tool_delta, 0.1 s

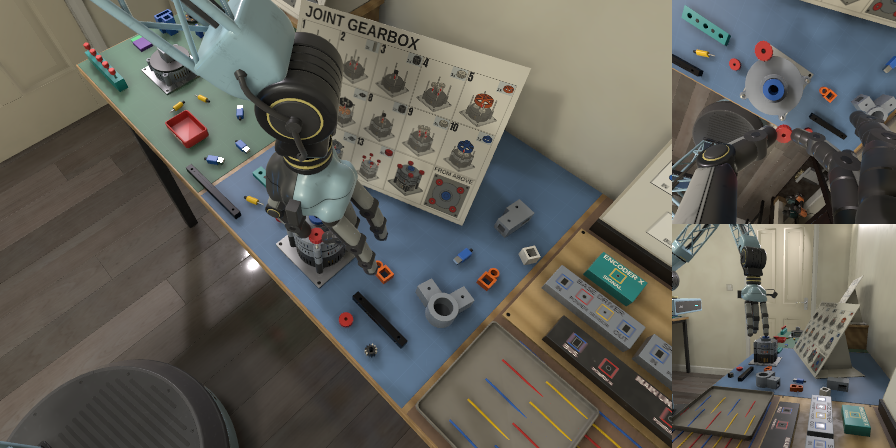R -43 588 342, 0 100 -1, 95 0 -31, 17, tips 0 -21 175, 30 94 176, 0 19 178, -30 95 176. Camera 746, -2 86 52, 100 2 0

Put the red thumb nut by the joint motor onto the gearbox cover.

R504497508500500475485t500508497i500500500m500486495r500501499
